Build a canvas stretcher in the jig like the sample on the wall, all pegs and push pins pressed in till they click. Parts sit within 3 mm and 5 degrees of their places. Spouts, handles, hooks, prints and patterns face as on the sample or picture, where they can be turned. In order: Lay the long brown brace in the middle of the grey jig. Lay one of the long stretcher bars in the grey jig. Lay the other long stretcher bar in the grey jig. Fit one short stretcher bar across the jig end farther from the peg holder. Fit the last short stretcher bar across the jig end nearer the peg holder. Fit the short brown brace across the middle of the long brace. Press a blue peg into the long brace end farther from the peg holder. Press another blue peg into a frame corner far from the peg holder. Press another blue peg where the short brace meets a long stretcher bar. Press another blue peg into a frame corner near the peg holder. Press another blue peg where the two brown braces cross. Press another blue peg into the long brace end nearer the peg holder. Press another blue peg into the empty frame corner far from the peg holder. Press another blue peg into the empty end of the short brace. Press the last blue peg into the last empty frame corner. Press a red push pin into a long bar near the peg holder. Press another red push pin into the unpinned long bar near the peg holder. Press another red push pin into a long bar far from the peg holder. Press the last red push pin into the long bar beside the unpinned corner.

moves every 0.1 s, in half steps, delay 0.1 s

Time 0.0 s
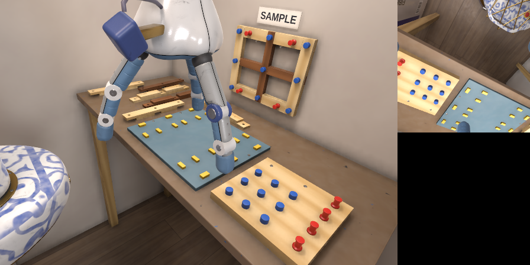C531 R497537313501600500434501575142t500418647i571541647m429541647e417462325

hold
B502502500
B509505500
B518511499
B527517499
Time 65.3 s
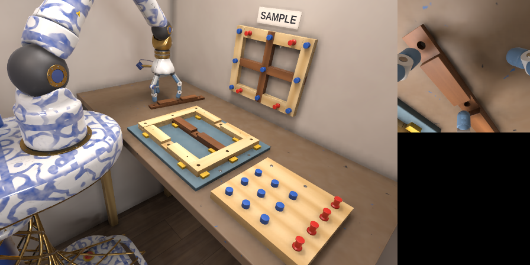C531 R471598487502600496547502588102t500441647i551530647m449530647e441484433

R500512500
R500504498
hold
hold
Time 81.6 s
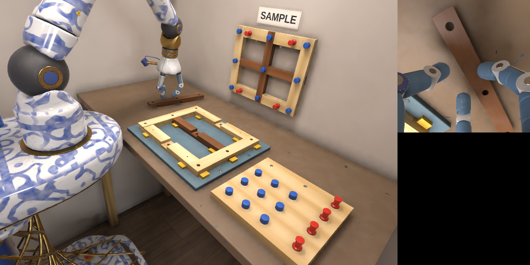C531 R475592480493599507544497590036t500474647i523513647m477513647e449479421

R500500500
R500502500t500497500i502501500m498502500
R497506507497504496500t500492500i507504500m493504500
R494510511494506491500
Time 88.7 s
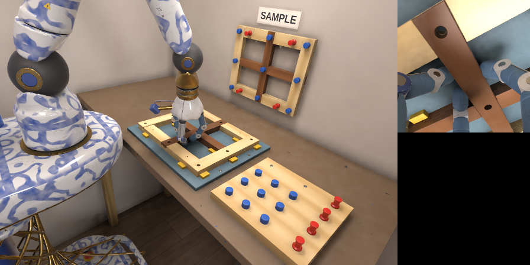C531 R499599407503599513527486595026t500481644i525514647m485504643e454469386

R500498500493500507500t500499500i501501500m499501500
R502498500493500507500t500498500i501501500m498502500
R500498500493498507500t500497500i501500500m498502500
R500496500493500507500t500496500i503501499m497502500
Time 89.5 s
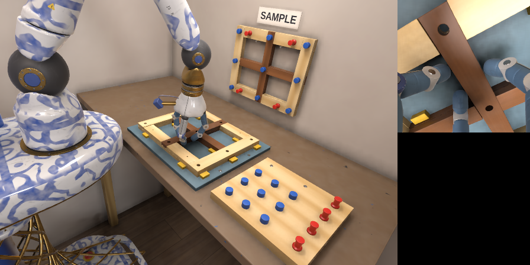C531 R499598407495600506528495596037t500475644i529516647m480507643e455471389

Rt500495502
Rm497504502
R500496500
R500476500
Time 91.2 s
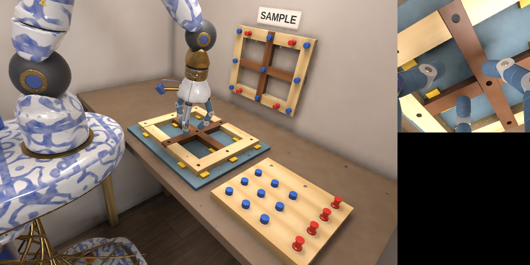C531 R502587403495600506528495596045t500470646i527515647m473515647e450467383

B500450500
R502500498 B499447501
B499447501
B500448501
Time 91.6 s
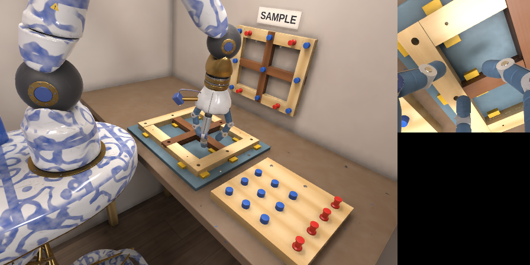C531 R515587388495600506528495596045t500470646i527515647m473515647e463467368

B500452500
B500459501
B500468501
B500478500
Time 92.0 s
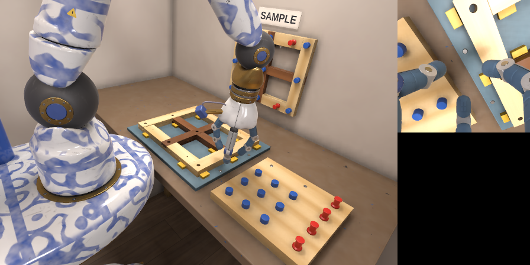C531 R528587373495600507528495596045t500470646i527515647m473515647e476467353

B500488500
hold
hold
hold
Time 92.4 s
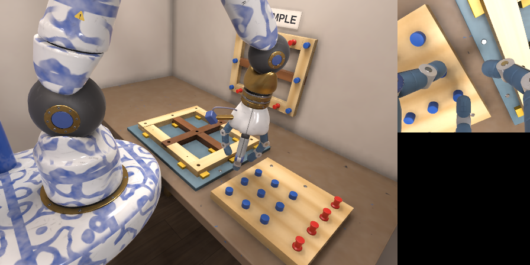C531 R532587369495600507527495596045t500470646i527515647m473515647e480467349

hold
hold
hold
R509502486500506500500t500503500i496498500m503498500
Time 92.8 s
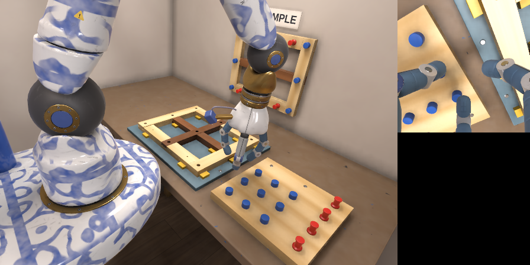C531 R532587369495600506527495596045t500470646i527515647m473515647e480467349

R517506474498512498500t500505499i493496498m506496498
R516504476498522498500t500519492i476486488m524486488
R508502490495530497500t500501500i498499500m502499500
R503500495495536497500t500512496i485492493m515492493
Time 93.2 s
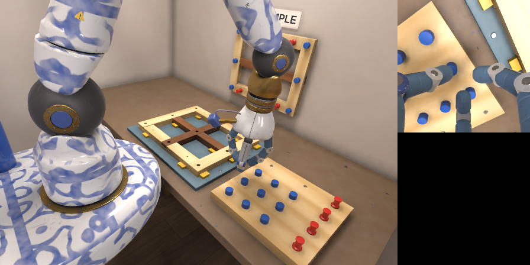C531 R535588365496600506538496592015t500482642i513507641m487507641e481467348

R502502498495536497500t500492504i510506505m490506505
R504502497496536499500
R504502497496534499500
R501502496494534499500i505503502m495503502
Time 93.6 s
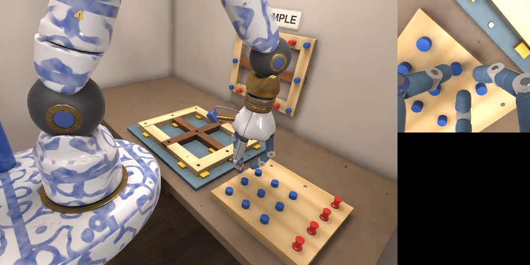C531 R535588364499600503561498580030t500476646i519511645m480511645e481467350

R503504493494532499500
R506514491496522499500
R508522488498512498500
R505518493500504500500
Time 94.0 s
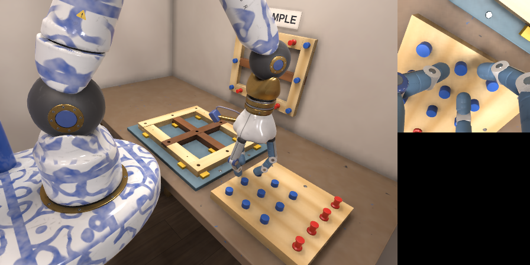C531 R536590363500600500575500567035t500474646i522513647m478513646e481467352

R502508498
hold
hold
R500520498t500505500i496498500m504498500
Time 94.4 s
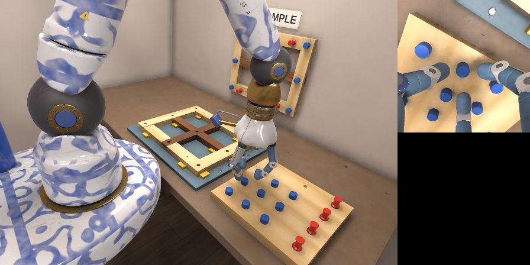C531 R537592362500600500575500566035t500474646i522513647m478513646e484468352

R498540498
R498534498t500505500i496497500m504498500
Rt500505500i496497500m504498500
Rt500505500i496497500m504498500
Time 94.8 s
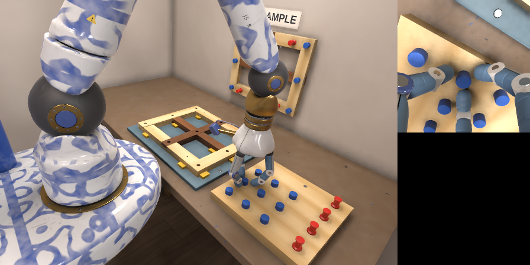C531 R536598362500600500575500566026t500479646i518510647m481511647e487470353

Rt500505500i495498500m504497500
Rt500505500i495498500m504497500
Rt500505500i495498500m504497500
Rt500501500i498498500m501500500
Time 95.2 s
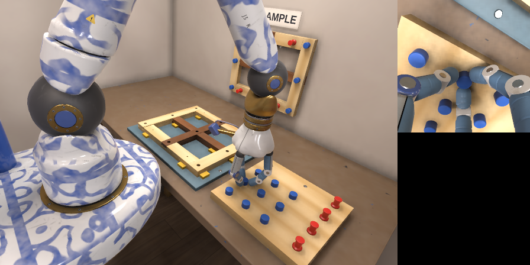C531 R536597362500600500575500566015t500485647i513508647m485508647e487470353

Rt500506497i492495495m508495495
Rt500512493i484490489m516491490
Rt500517490i479488485m522488486
Rm521488487
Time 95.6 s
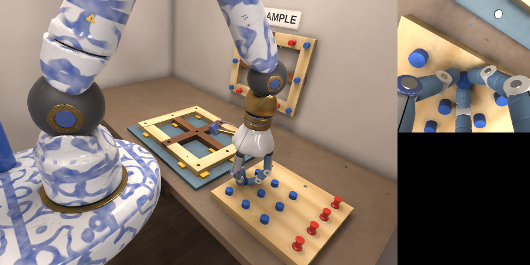C531 R536597362500600500575500566012t500487646i512506646m487507646e487470353

Ri480489487
Rt500515492
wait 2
R500490500
R500480500
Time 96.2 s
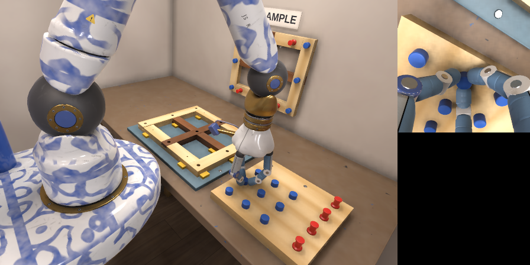C531 R536597362500600500575500566011t500487646i512507646m487507646e487470353

R500468500
R499458504
R486450523
R471450547
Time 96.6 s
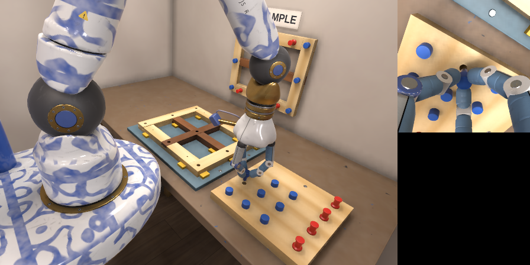C531 R536590363500600500575500566011t500487646i512507646m487507646e483468352

R455468570
R444488587
R440498594
R440500596
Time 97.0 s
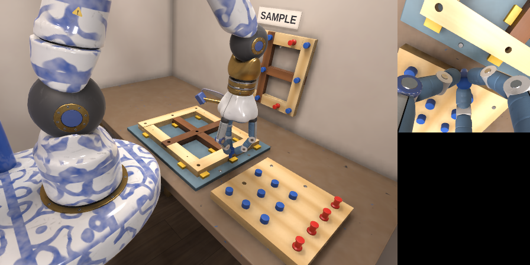C531 R526584378500600500575500566011t500487646i512507646m487507646e474465353

R438500595
R438500595
R440500594
R442500594
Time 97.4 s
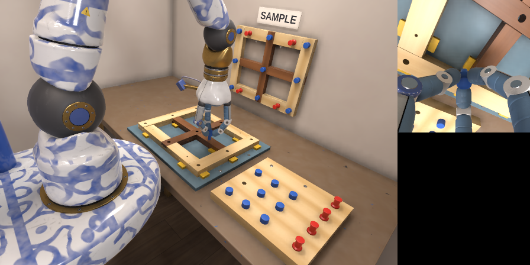C531 R513584398500600500575500566011t500487646i512507646m487507646e470465358

R440500596500500500500
R440500596
R440500596
R440500594
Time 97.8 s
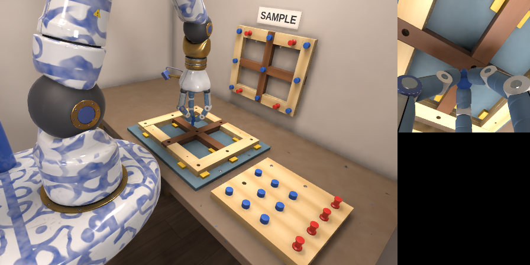C531 R501584418500600499575500566011t500487646i512507646m487507646e469467366

R440502594i480490487
R443504589
R452510575
R464516554
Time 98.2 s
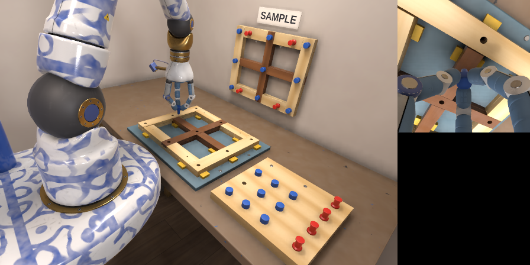C531 R488585437500600499575501566011t500487646i511507646m487507646e468471376

R481512528
R494504509
hold
hold
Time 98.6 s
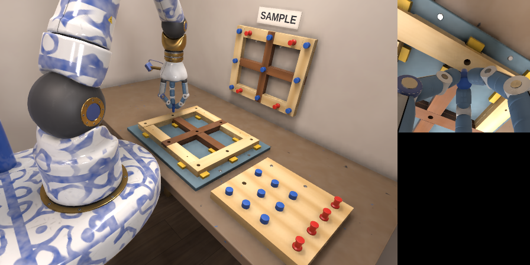C531 R485587442500600500575500566011t500487646i511507646m487507646e468473382

hold
hold
R497508505
R494516509
R496520509
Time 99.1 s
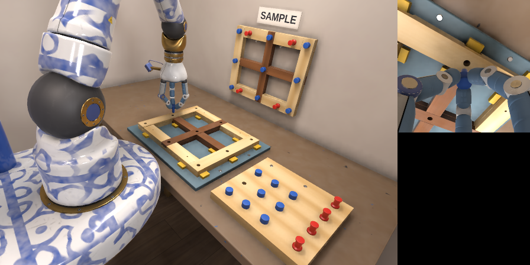C531 R484588443500600500575500566011t500487646i511507646m487507646e468473382

R499520504
R500518500i480490487m520487486
R500516498
R500510500
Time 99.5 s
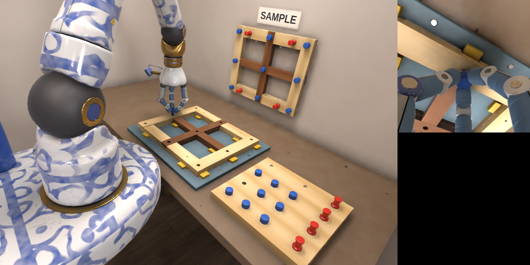C531 R484592444500600500575500566011t500487646i511507646m487507646e468475385

hold
hold
hold
R500512500t500523486i471485478m530483477
R500522500t500529480i465481469m536480468
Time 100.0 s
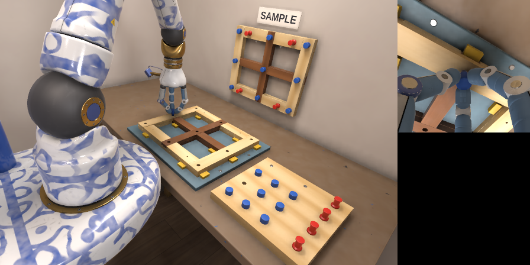C531 R484593444500600500575500566011t500487646i511507646m487507646e469476385

R500526500t500529479i465481468m536479467
R500526500
R500522500
Ri466479468m536480468
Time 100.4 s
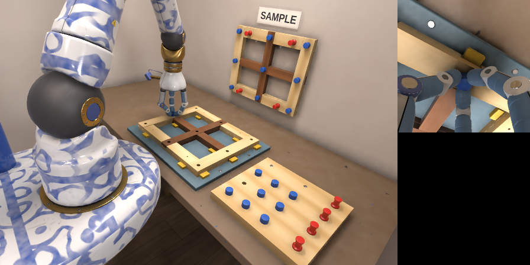C531 R484596444500600500575500566010t500488645i510507645m487507645e469477387

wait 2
R500512500t500515492i480488487m521488487
R500506500t500501500i499500500m501500500
R500502500t500499500i500501500m499500500
R500498500t500499500i501501500m499501500
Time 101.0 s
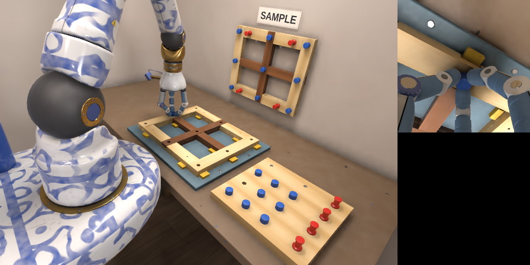C531 R484595444500600500575500566011t500487645i511507645m486507646e469477387

R500496500t500499500i501501500m499500500
R500496500t500498499i502501499m499501499
R500496500t500490500i509505500m493505500
Rm492505501
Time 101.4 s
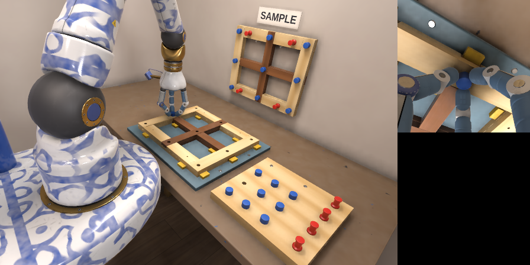C531 R484595444500600500575500566016t500485646i513509646m484508646e469477386

Rt500493501i507503501m495504501
Rt500497501
R502496498
R513476485
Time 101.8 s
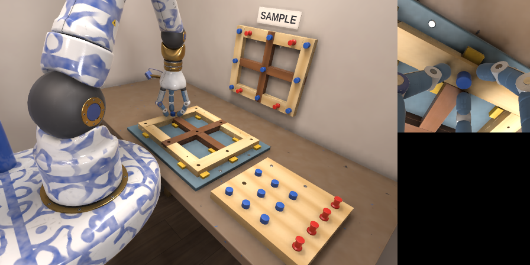C531 R484595444500600500575500566034t500475646i521513646m478513646e469476386

R528456468
R549464443
R568486423
R576498413
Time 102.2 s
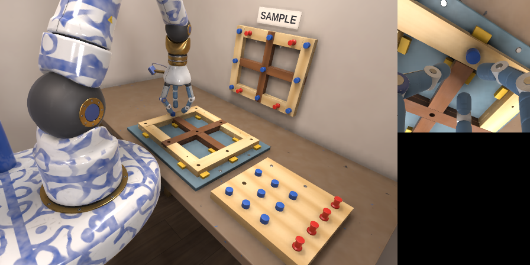C531 R490588437500600500575500566035t500475647i522513646m478513646e469472379

R576500413
R576500411
R574500413
R576500413
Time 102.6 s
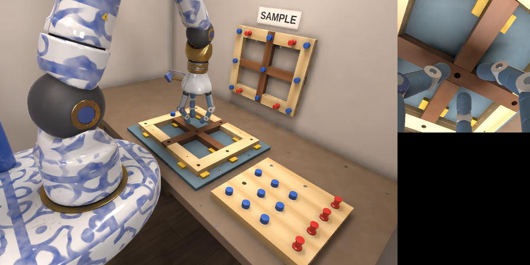C531 R506588419500600500575500566035t500475647i522513646m478513646e473469370

R576500415
R574500415
R574500413500500500500
R574500413
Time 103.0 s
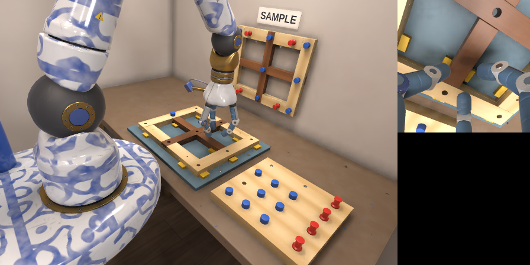C531 R522588401500600500575500566035t500475647i522513646m478513646e478468363

R576500415
R576502415
R573504418
R561514430
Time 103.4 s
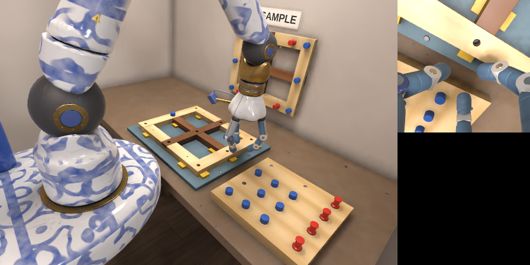C531 R537588383499600501575500566035t500475647i522513646m478513646e484470358

R541522453
R522518477
hold
hold
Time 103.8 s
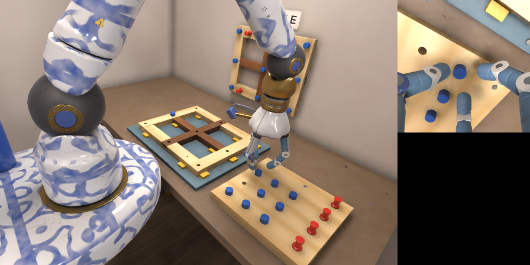C531 R547592372499600500575500566035t500475647i522513646m478513646e491473355

R498498500
R500502498t500503500i499499500m502499500
R499522496t500505500i497498500m504498500
R499538494t500505500
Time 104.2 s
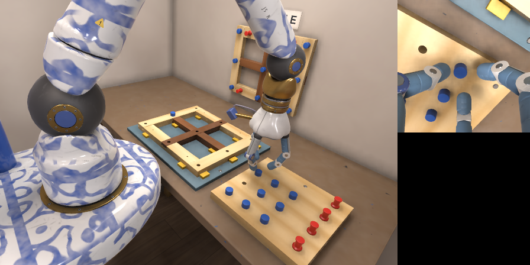C531 R547592372500600500575500566034t500475647i522512646m478513646e491473355

R499530494t500505500i497498500m504497500
Rt500505500i497498500m504497500
Rt500505500i496498500m504497500
R500500500t500505500m504498500
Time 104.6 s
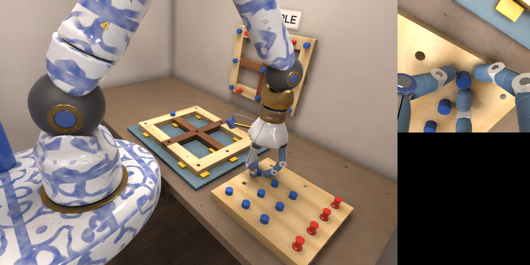C531 R547597371500600500575500566023t500482647i518510646m483510646e494475356

Rt500505500i496498500m504498500
Rt500505500i496498500m504498500
Rt500499500m499500500
Rt500504498i497498499m504497498
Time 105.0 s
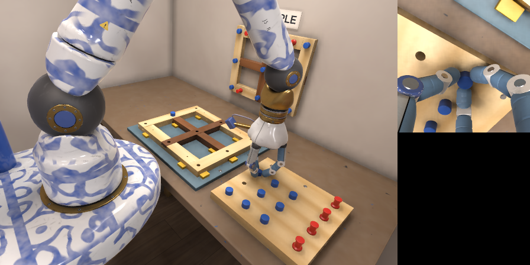C531 R547597371500600500575500566014t500487647i514508647m486509647e494474356

Rt500511495i489494494m513492493
Rt500514493i486492491m517490490
hold
hold
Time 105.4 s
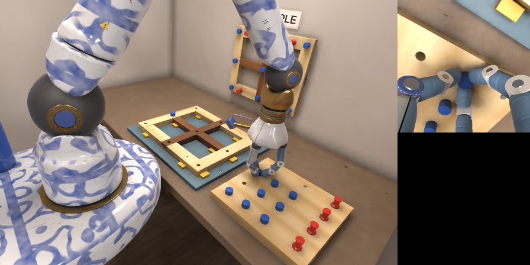C531 R547598371500600500575500566012t500488647i513507646m487508646e494475356

hold
R500490502
R500480502
R500466500
R499458504t500514493i485491491m517489490
